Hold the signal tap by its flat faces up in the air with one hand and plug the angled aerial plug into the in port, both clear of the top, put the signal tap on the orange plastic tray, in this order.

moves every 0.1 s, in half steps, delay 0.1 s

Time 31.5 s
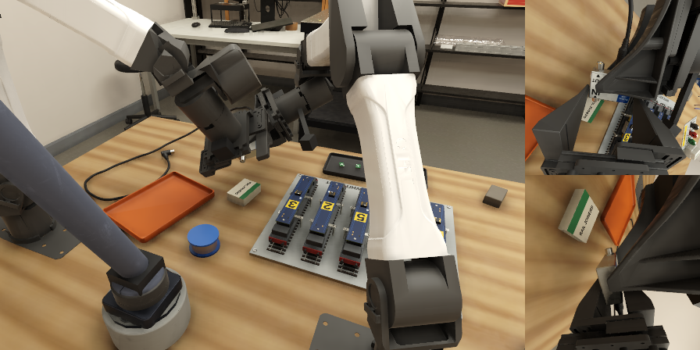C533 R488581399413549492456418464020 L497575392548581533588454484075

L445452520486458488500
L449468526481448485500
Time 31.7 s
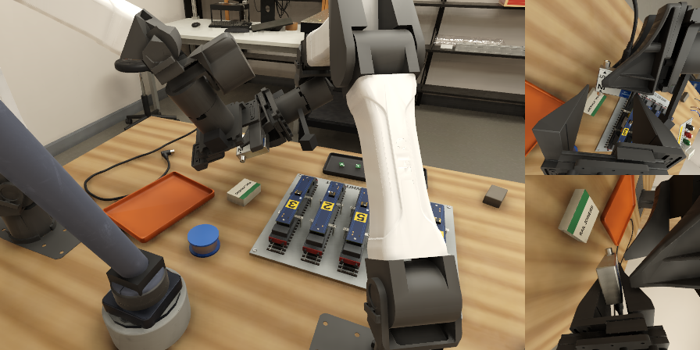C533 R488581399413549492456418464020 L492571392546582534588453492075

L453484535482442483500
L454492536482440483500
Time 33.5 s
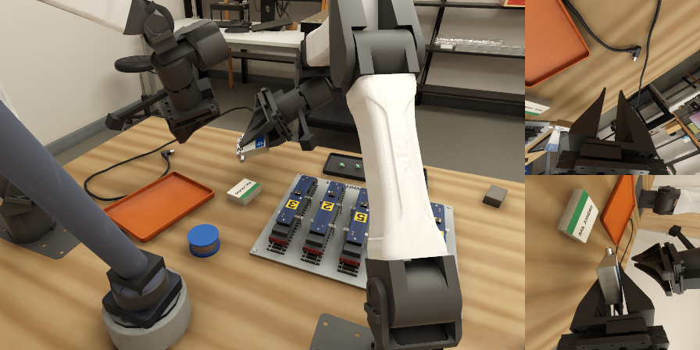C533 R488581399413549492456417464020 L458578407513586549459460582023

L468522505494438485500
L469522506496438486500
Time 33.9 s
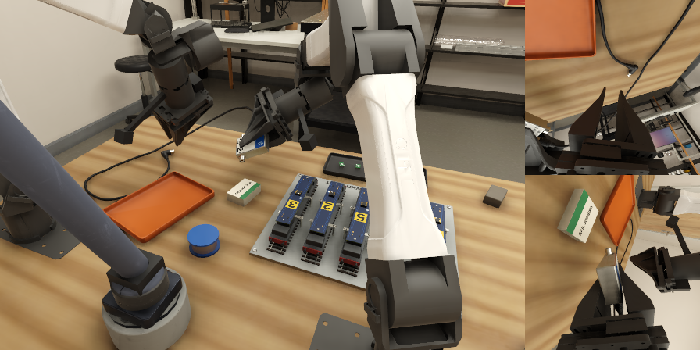C533 R488581399413549492456417464020 L455581408506586550425470559023

L473520508499438486500
L473520508499438486500
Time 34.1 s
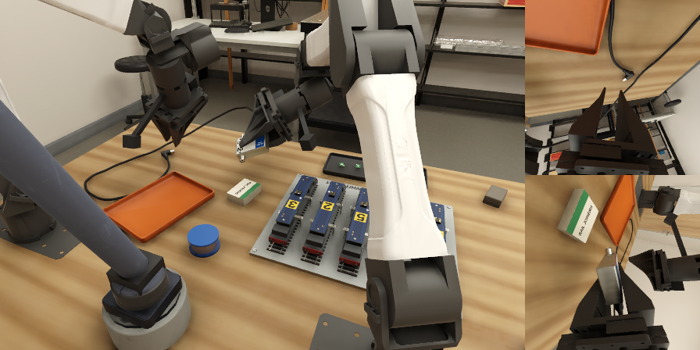C533 R488581399413549492456417464020 L453582409503587550416475548023

L474518510499440486500
L473518512502438485500
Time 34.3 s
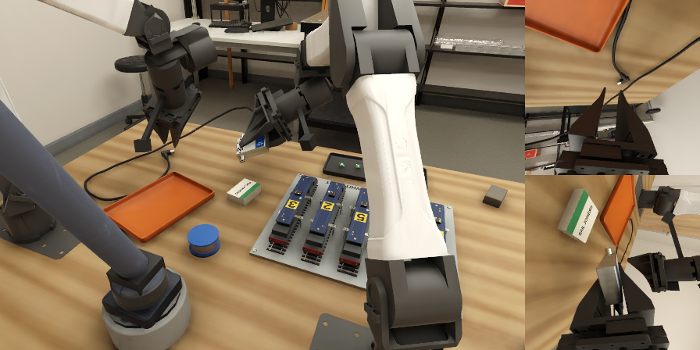C533 R488581399413549492456417464020 L451583410497587550405483525023

L474518513503440486500
L473520512502442488500
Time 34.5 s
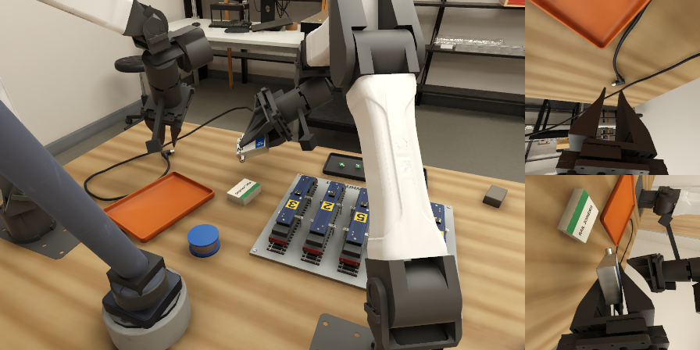C533 R488581399413549492456417464020 L450584412493587549401490504023

L474518513502446488500
L474516513503450490500
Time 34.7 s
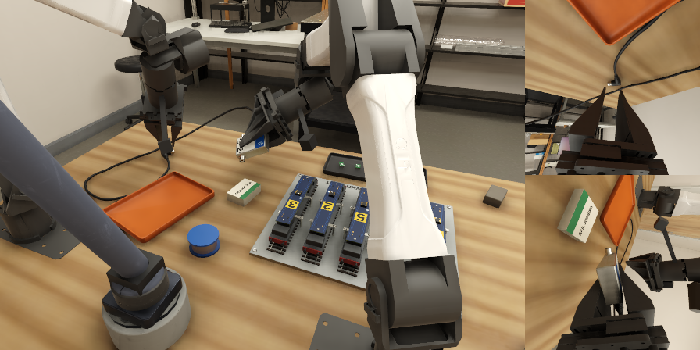C533 R488581399413549492456417464020 L448585413489586549401496486023

L478516511501460494500
L481514505500470496500
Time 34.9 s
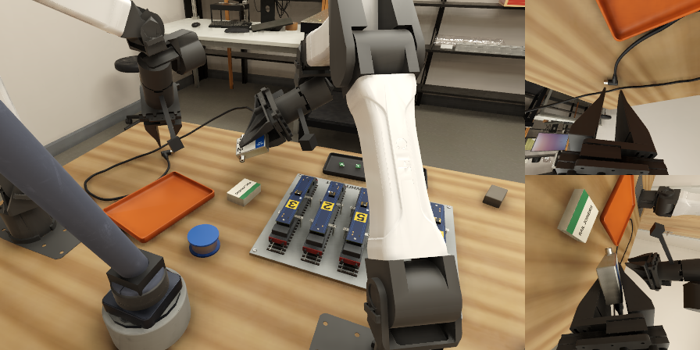C533 R488581399413549492456417464020 L447586415486586548405502469023

L483512502501478498500
hold
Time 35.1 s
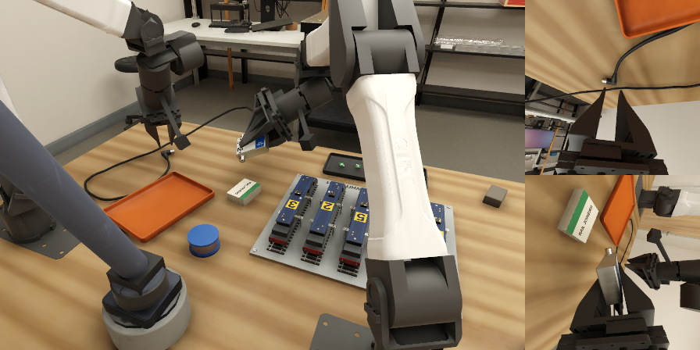C533 R488581399413549492456417464020 L446586416484586548409506460023

hold
L488508498
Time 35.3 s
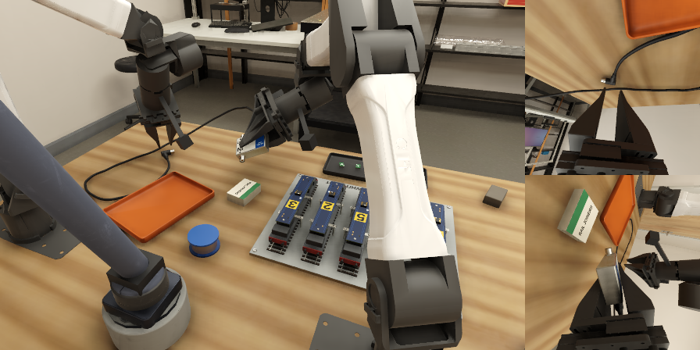C533 R488581399413549492456417464020 L446587416483586548410507456023

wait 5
L494524499
L497542501502498505500
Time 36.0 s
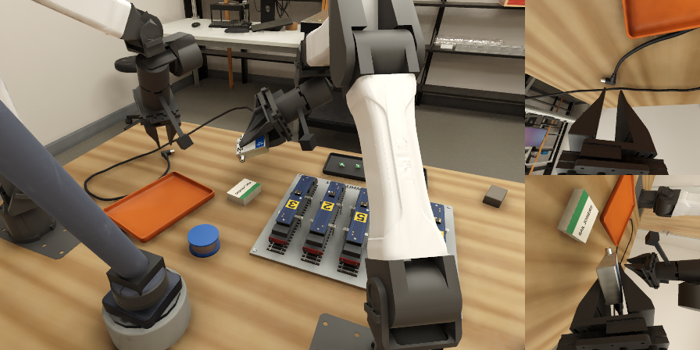C533 R488581399413549492456417464020 L446587416483586548411507456023

L490552510
L485550519502498505500
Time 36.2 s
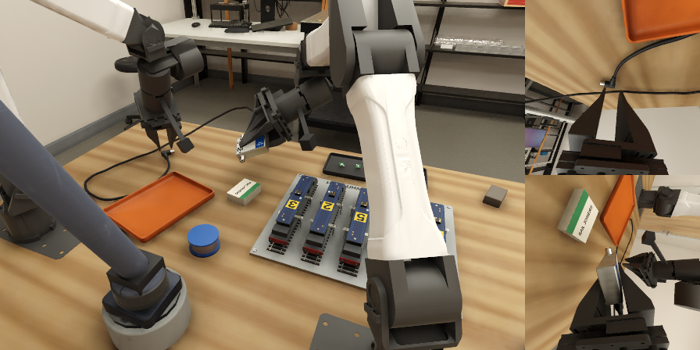C533 R488581398413549492456417464020 L446590416482586547411506456023

L488538516498500503500
L493526512497500501500
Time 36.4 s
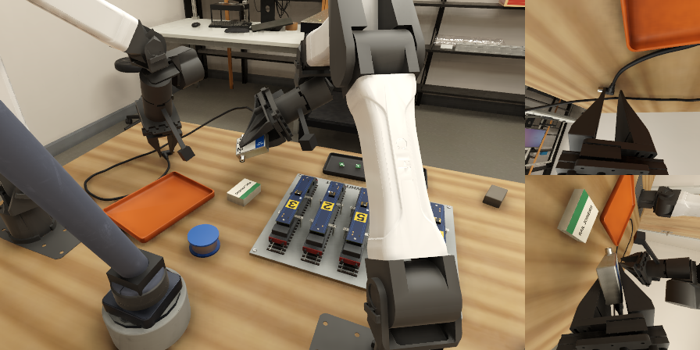C533 R488581399413549492456417464020 L445594418481586548411506455023

L495518504
L495516502
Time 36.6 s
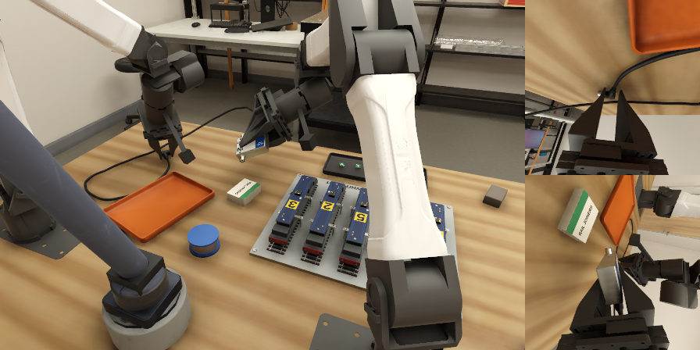C533 R488581398413549492456417464020 L445596420481586548411506455023

hold
hold
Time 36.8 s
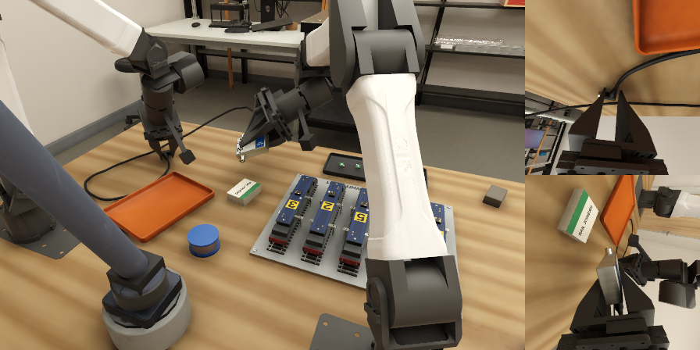C533 R488581398413549492456417464020 L445597420482586548411506455023

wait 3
L497508498
L498506499
L497506498496502500500
L496506500
hold
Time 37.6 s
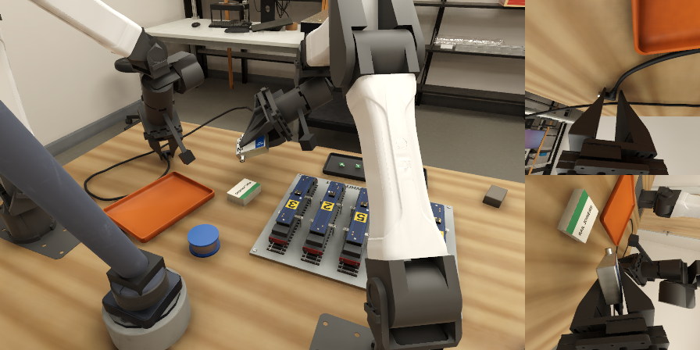C533 R488581398413549492456417464020 L445597420482586548411506456023

hold
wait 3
L496506500497500501477
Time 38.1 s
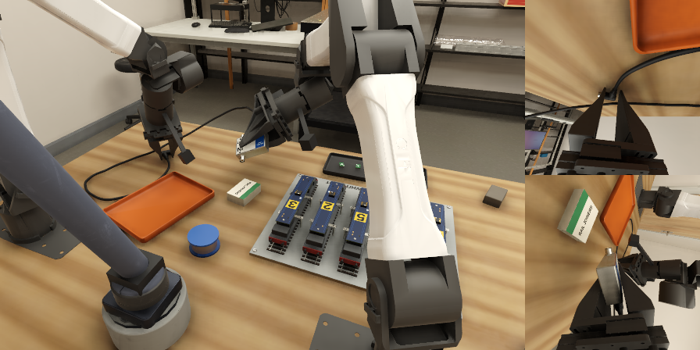C533 R488581398413549492456417464020 L445597420482586547410506456023

hold
hold
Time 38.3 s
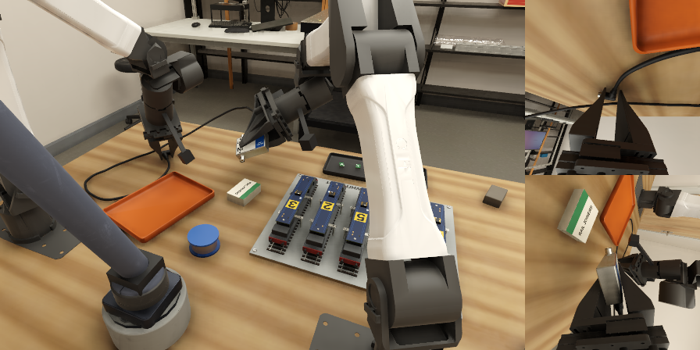C533 R488581398413549492456417464020 L444597420482586547410505456012

hold
R493486505504502500500 L501490498495500497500
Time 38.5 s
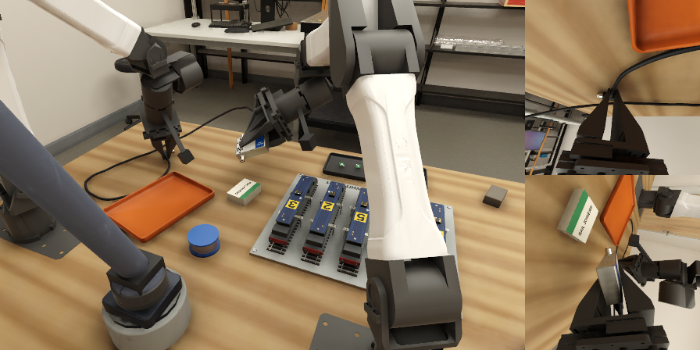C533 R488581398413549492456417464020 L444597420482586547410505456010

R484486507504504500500 L503464495490502494500
R477486517505508503500 L502440480480504491500
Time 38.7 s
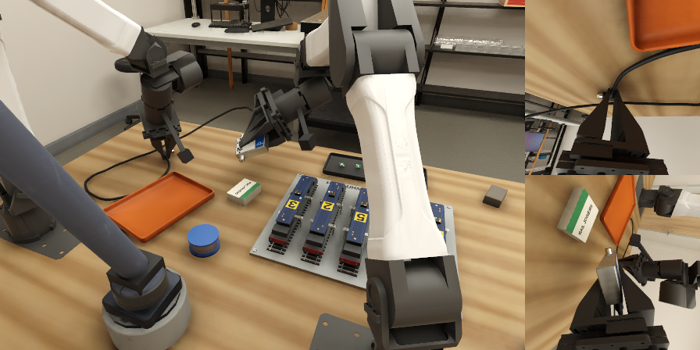C533 R487581399413550493456418464020 L444596420482587545411505456010

R468484528509512505500 L500428463469506485500
R463478541515516506500 L493444443456506480500
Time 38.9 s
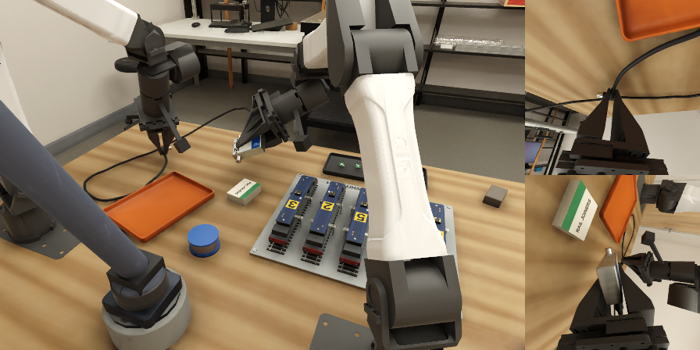C533 R485582401413549496455418466020 L444591417485591538410503456010

R455470548517520510500 L485478428444506478500
R450458552519522515500 L486500423440504476500
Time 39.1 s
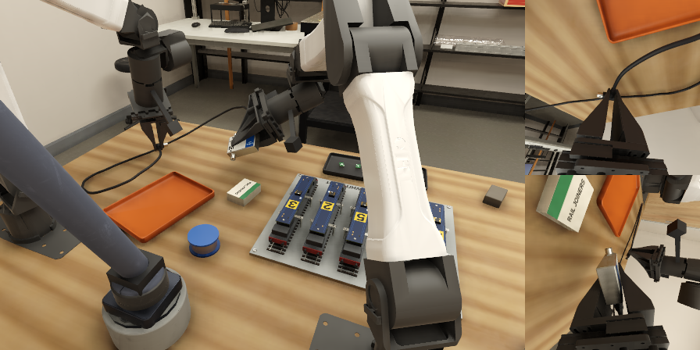C533 R482582405413548503454418466020 L443587411491597522409502458010

R446448552519524520500 L494504428443502470500
R443442548518522526500 L501504429445498467500
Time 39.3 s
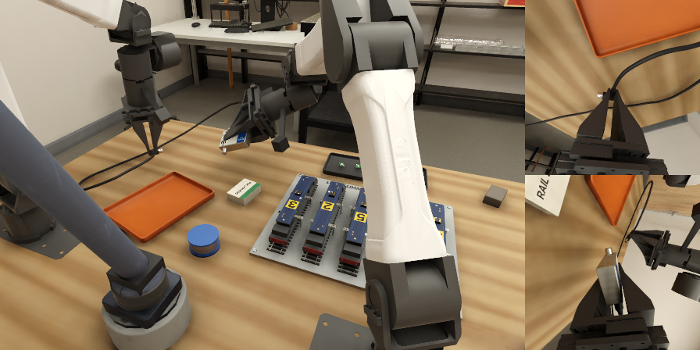C533 R477581411411544512454418466020 L442587404501600504409503458010

R444442539517520530500 L502502430445496463500
R447452525516516532500 L507494438449492460500
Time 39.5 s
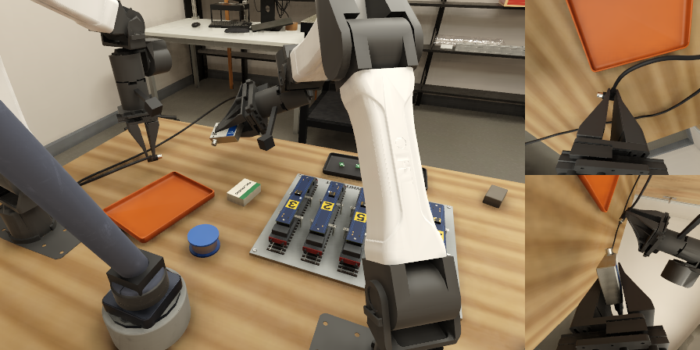C533 R472578416409536521458416466020 L443587398513598488410507457010

R451464514511514534500 L514482446454488456500
R458464502511510534500 L517472457457486453500
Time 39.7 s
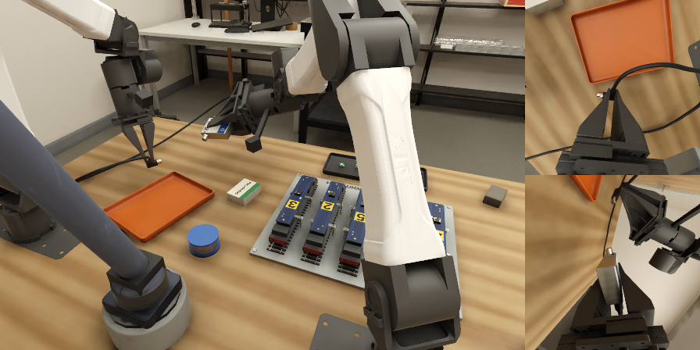C533 R467576418408527528465413466020 L444586394528592474413513453010

R464466491511506534500 L519462470461482451500
R471474479507502529500 L520456484464480450500
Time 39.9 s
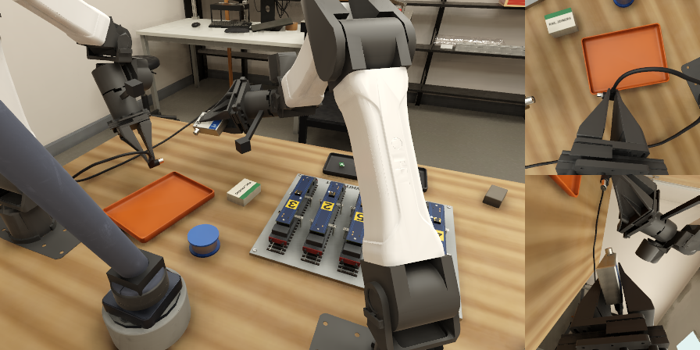C533 R464573418407518531471411465020 L445584391540585466416519449010

R478482469503500527500 L518450496468478450500
R484488468501498523500 L516452512475476454500
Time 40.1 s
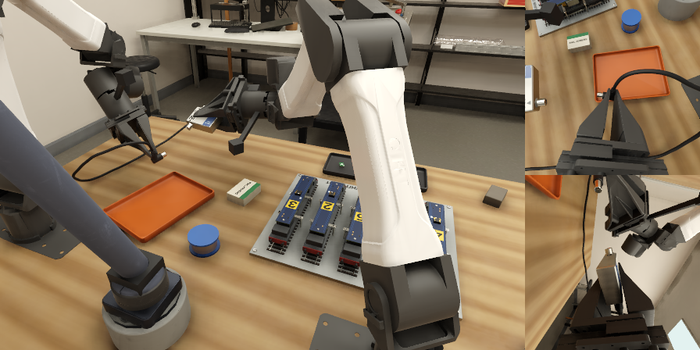C533 R461569416406505533482409462020 L448578390559570460426528439010

R485490469503498520500 L515454522483478461500
R489488471503498515500 L514460524486482467500
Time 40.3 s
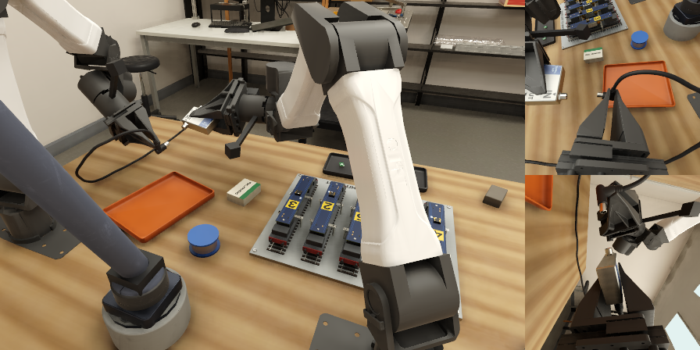C533 R460568413405498532489408462020 L449574392572558462436535432010

R493488476504498514500 L511470522489486475500
R495490484503498511500 L506480517491490483500
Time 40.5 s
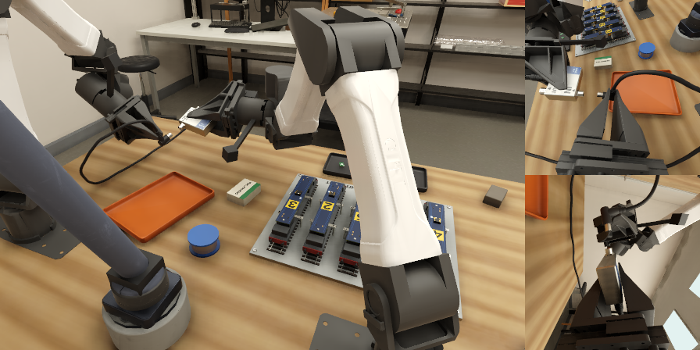C533 R459567410405494532493408462020 L450570394579549464443539428010

R496494491 L503488511
L503492506497496496500
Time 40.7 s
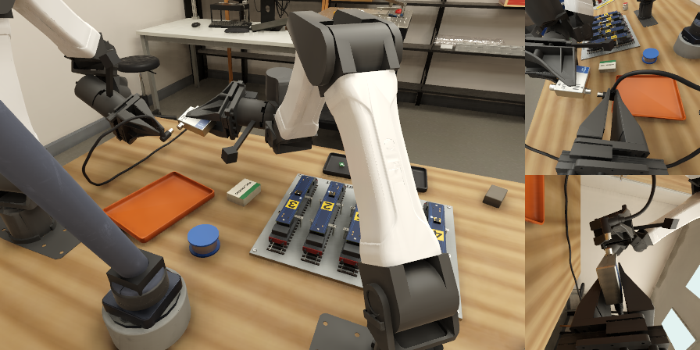C533 R459566409405491531496408461020 L451569395582545465446539425010

hold
L502494505
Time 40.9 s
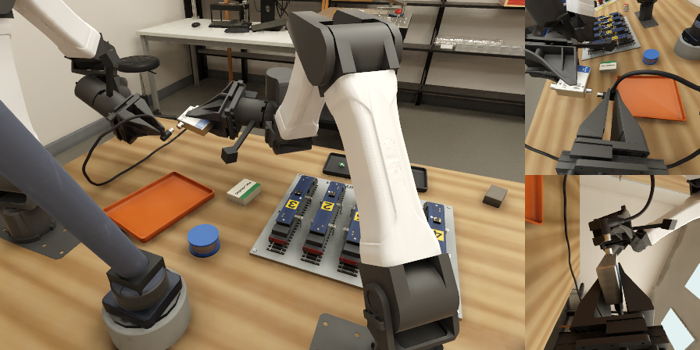C533 R459566409405491531496408461020 L451569395582545465447539425010

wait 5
R496498500501500503500 L503492504
R493494501501502503500 L504490505497498498500
R488492500501502503500
R487492499 L503490506497496498500
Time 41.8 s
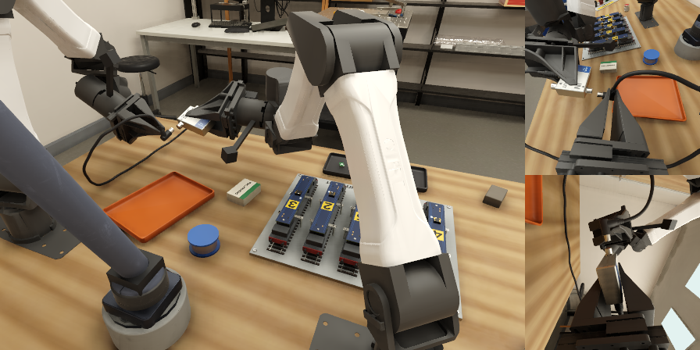C533 R459565409406491531496408461020 L451569395582545465446539425010

R489494499
R491494500500502504500 L504492505497498496500
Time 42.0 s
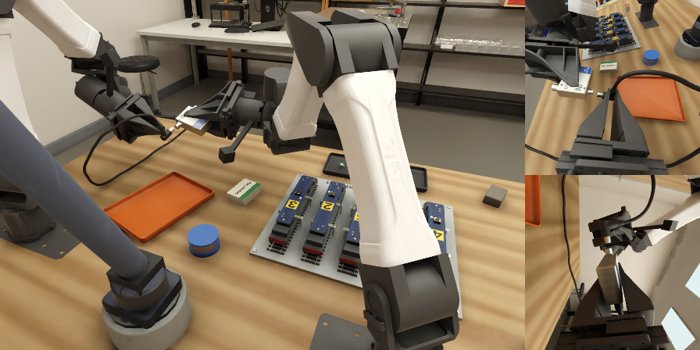C533 R458565409406491532496408461020 L451569395582545465447539425010

hold
hold
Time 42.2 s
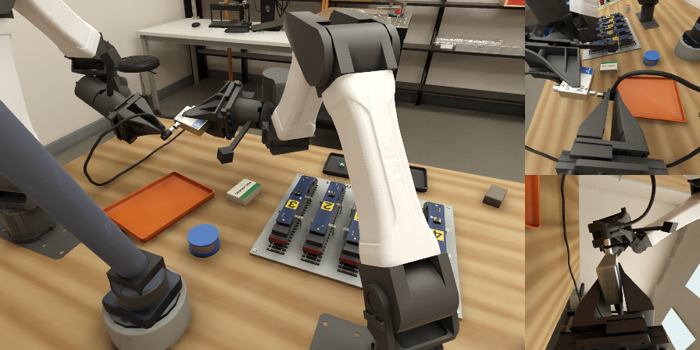C533 R457565409406490532497408462020 L451569395582544465447538424010

R497496501502500501500
hold
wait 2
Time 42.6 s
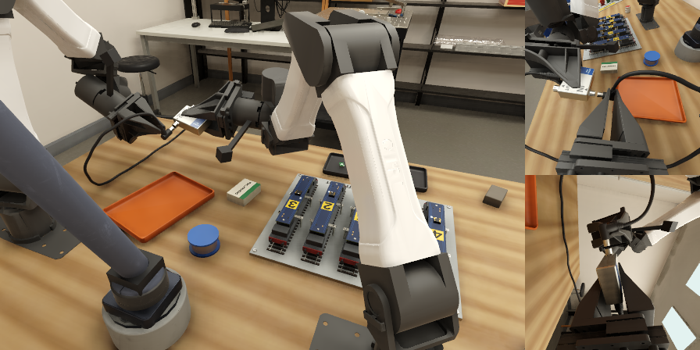C533 R457565409406490532497407462020 L451569395583544465447538424010

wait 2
R497494501 L504494505499498497500
R499492502 L505492507500496496500
L506492510
L505492507500496496500
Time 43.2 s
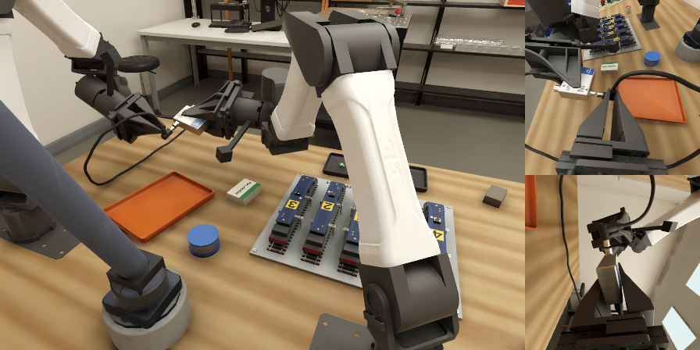C533 R458565409406490532497407462020 L451568396583544466448538424010

L505492507500496496500
L505492507
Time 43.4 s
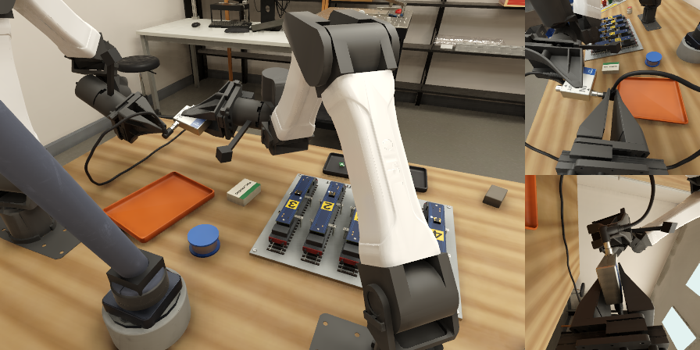C533 R457565409406490532497407462020 L452568396584543466449539423010

R496496495502498501500 L506490510501496494500
R492500489502496501500 L508488511502496492500
R492500489500496500500 L507488513
hold
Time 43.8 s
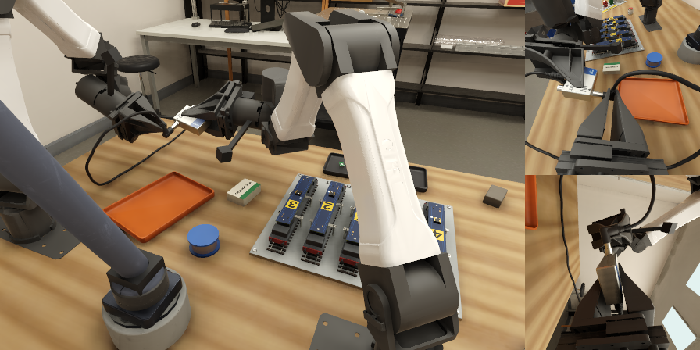C533 R457565409406490532497407462020 L452568396584543466449539423010

R494502490500496500500
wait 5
R489504478501490498500 L509486512503496490500
R484506463501484498500 L513482514505496487500
R476520445497474496500 L514472524508492482500
R466532421492464493500 L519460536513490473500
R456542395490452490500 L523446545515486465500
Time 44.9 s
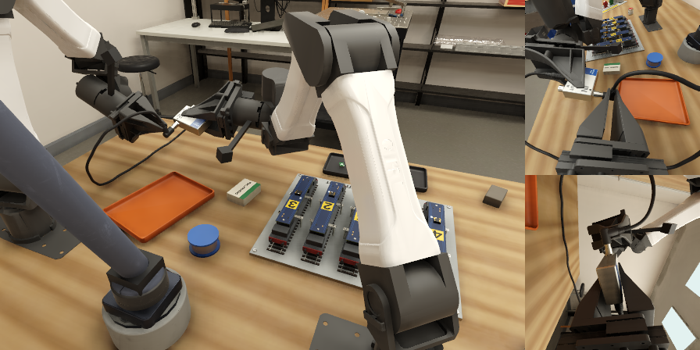C533 R457565408405490530497408462020 L452568396584542466449540423010

R447552369486440488500 L525432558520482456500
R441564343481428485500 L526418567525480447500
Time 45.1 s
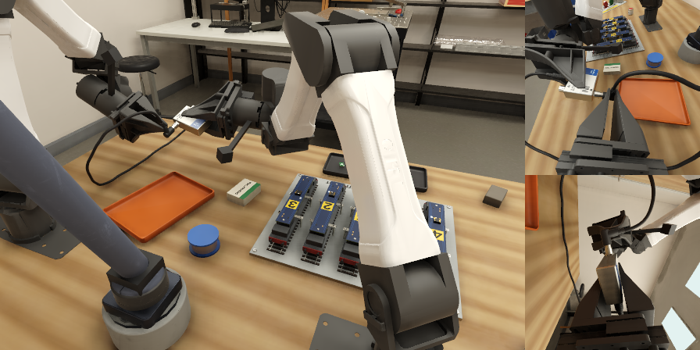C533 R457565408405490529498408461020 L452567397585542467450541423010

R437574318475416484500 L526404576530478439500
R435582292470404481500 L527390584532476431500
